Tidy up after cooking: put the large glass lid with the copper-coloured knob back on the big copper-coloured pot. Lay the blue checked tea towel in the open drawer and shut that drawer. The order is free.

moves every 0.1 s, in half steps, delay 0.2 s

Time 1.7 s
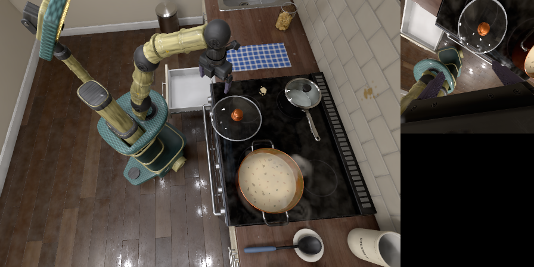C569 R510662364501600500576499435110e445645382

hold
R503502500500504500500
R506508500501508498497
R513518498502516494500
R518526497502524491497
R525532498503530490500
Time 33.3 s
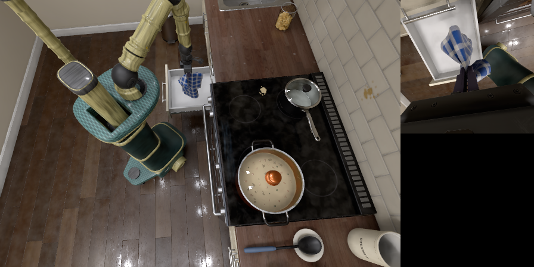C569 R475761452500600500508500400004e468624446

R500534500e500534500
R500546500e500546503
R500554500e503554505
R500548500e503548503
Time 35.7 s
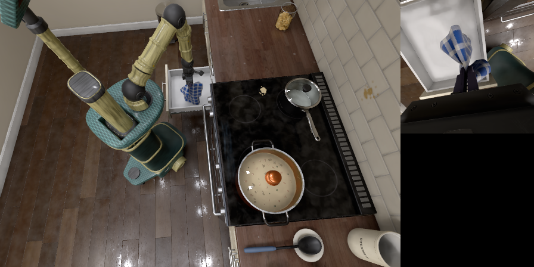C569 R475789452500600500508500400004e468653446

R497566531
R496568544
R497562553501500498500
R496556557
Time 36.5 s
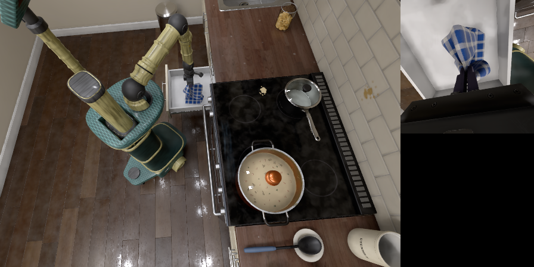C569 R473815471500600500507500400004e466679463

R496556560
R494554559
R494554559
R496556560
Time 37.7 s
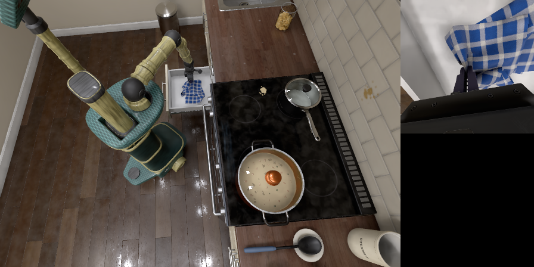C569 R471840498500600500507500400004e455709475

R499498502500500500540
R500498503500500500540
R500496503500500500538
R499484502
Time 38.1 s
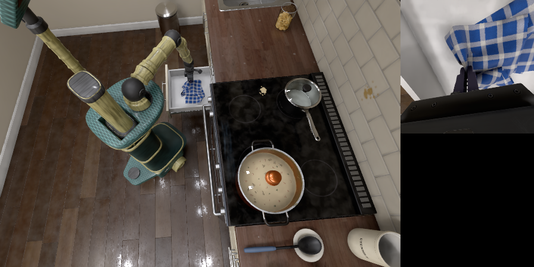C569 R471840499500600500507500400023e455709475

R500466500
R501438498
R497414497
R484404494
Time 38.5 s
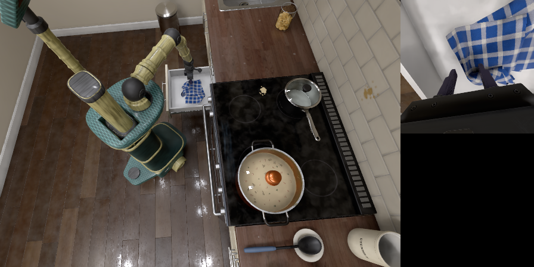C569 R471835499500600500507500400050e455701475

R469406487499500502491
R446424477498500499500
R427444469500500494488
R414468463499500492500
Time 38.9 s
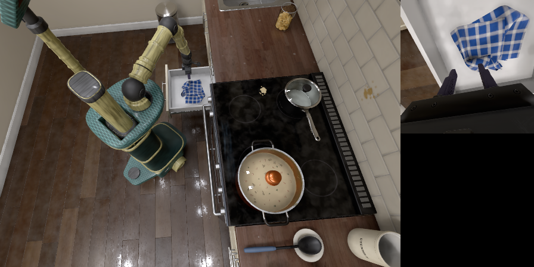C569 R467815497500600500507500400041e450681474

R406486459501500493492
R406496459501500493500
R409500459500500494492
R408500460498500493500
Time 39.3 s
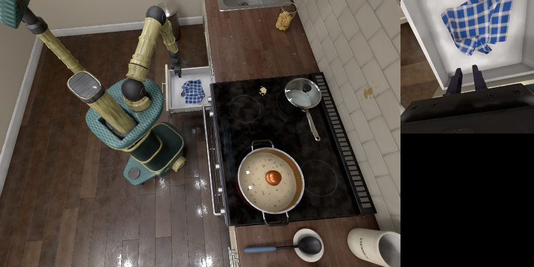C569 R447809489505600501507500400024e433673477

R406500459499500492493
R406500459501500493500
R409504459501500493491e397508506
R419526462501500493500e393532508
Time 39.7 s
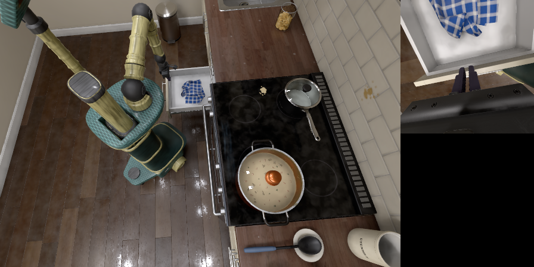C569 R427809480511599501507500400009e414673480

R435552465499500492500e404562510
R470574477499500492500e443584514
R503584490501500493500
R518568497500500494500
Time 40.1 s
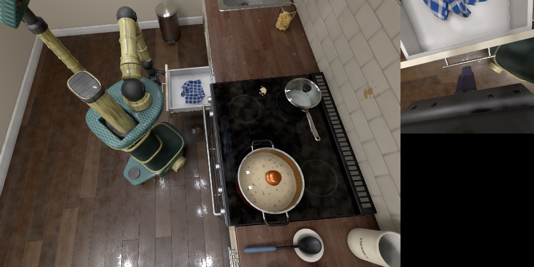C569 R411817472517599501507500400000e395684483

R515542497
R507518501501498498500
R502504501
hold
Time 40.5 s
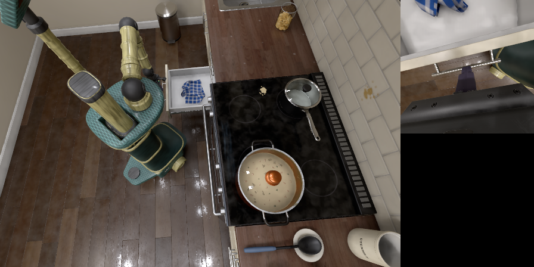C569 R414830471520598501507500400000e395696485

hold
hold
R500500500e514502502
Re526498504
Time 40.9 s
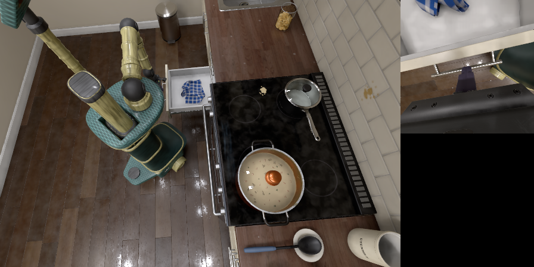C569 R414830472520598501507500400000e395696485

Re533496505
R502500501e534502503
R503500500e531498503
R511498499e523502501
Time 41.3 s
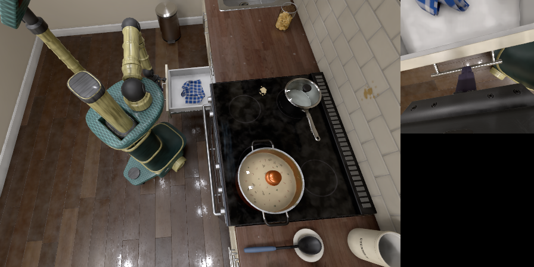C569 R414830472521598501507500400000e401696485

R520498501500500497500e517498502
R530500502e517500502
R538502501501500496500e520504501
R541500501501500493500
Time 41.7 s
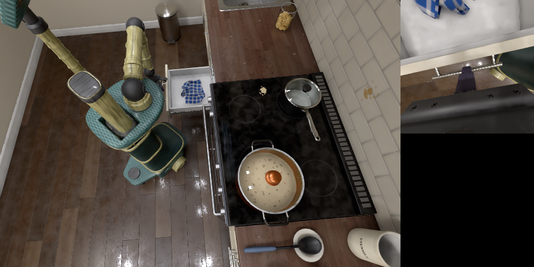C569 R417830472522598501507500400000e405696486

R553500503501500490500
R567502505500500484500
R583502505503500479500
R595504506502500473500
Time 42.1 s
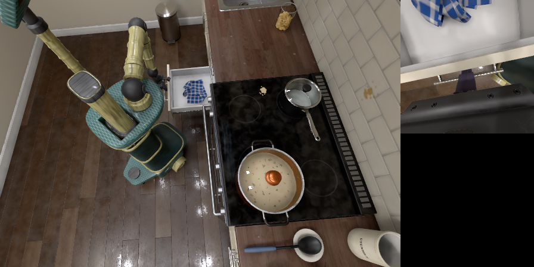C569 R427830473527596502507500400000e407697486

R605504506502500470500
R608502506502500470500
R607502508502500473500
R607502508504500471500
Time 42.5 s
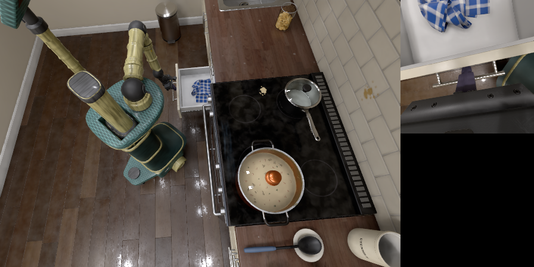C569 R450831474548588503507500400000e404704486

R606502509502500470500
R604500508502500470500
R604500508502500470500
R606500509504500471500e492572488
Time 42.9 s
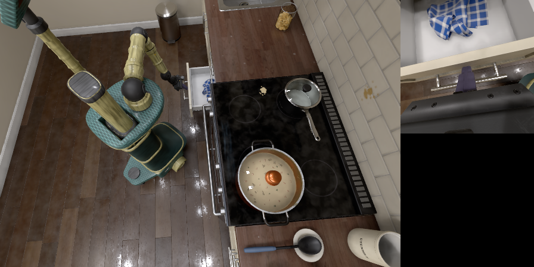C569 R470831476563577504507500400000e403716485

R603498509504500471500
R601498508502500470500
R598498508501500474500
R591498507502500486500
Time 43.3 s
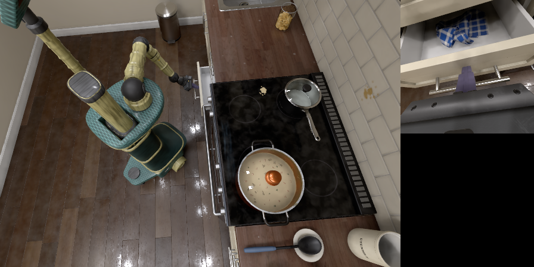C569 R495832478580559506507500400000e402734482

R581500507501500493500e565518495
R567500505e562506498
R548500502e547502498
R531500500e528502498
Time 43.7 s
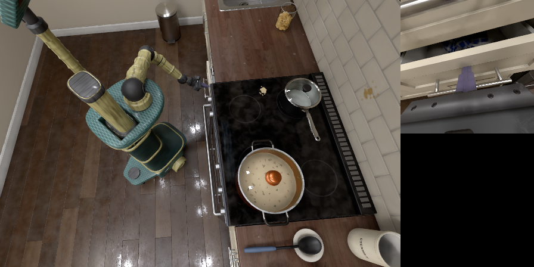C569 R511831479585553506507500400000e413741480

R516500500
R506500500
hold
hold
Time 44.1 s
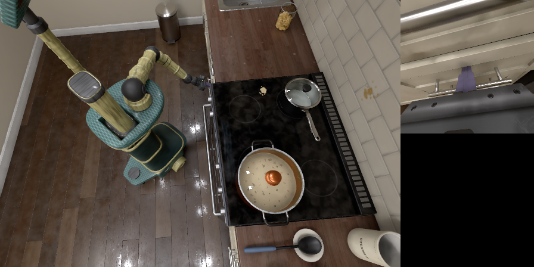C569 R517831479584553506507500400000e417741479

hold
hold
R497500500
R486496498
R467492495500500500510
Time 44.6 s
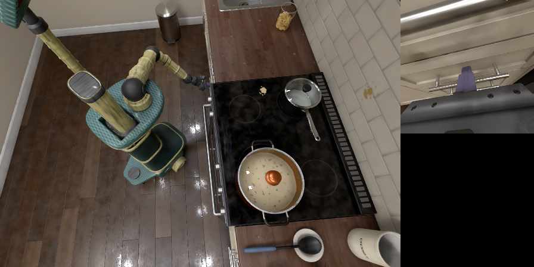C569 R517831479584553506507500400000e416741479

R440484496500500500509
R417476495500500500540
R407464494501500498540
R406456493501500498540
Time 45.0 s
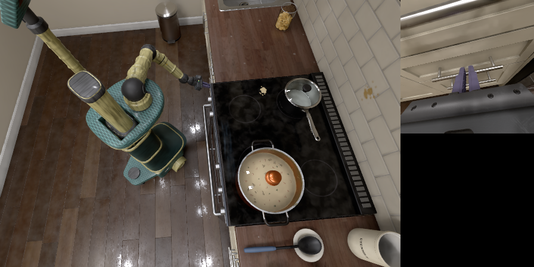C569 R505828478584553506507500400014e407736481

R409456493500500500540e411454500
R416458494500500500540
R436466495500500500535
R461478496
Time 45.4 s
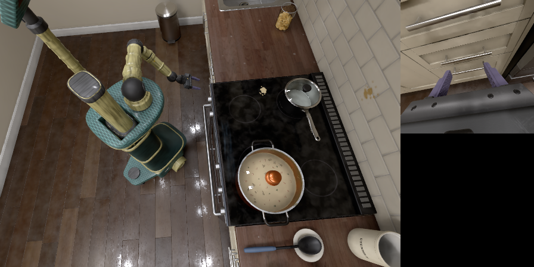C569 R485819477584553507508500400094e388726481

R483490498
hold
hold
hold
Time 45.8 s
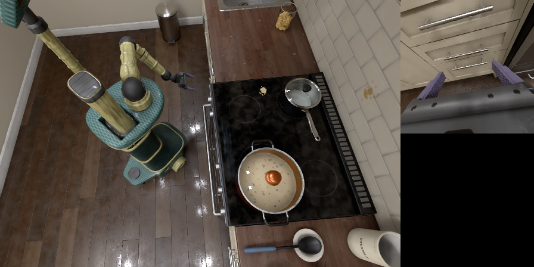C569 R480816476584553507507500400110e383723481

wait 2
R503502500
hold
R500500500
hold
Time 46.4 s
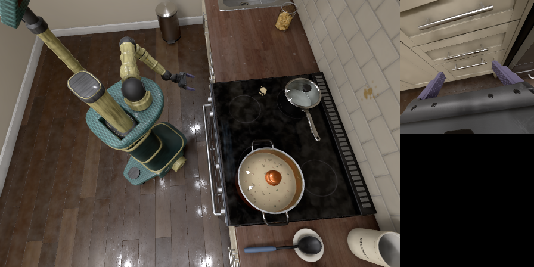C569 R480817476584553506507500400110e384723481

hold
hold
hold
hold
hold
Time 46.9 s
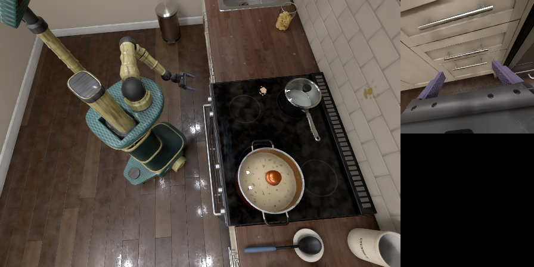C569 R480817477584553506507500400110e383723481

hold
hold
hold
hold
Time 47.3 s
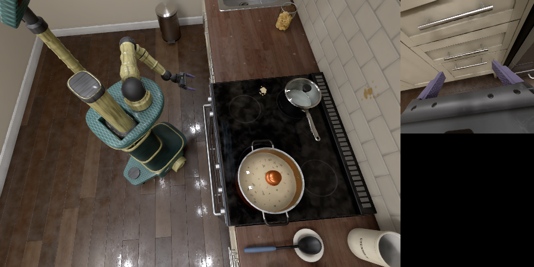C569 R480817477584553506507500400110e383723481

done
